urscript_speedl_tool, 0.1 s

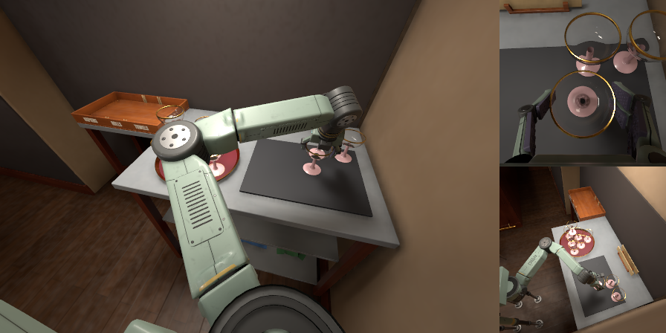R 244 402 510, 15 86 48, 96 0 -29, 90. Camera 507, 0 69 72, 100 0 0

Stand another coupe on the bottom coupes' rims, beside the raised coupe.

speedl(in_tool([0.046, -0.025, -0.083, 0.00, 0.00, 0.00]), a=5)
rq_move(73)
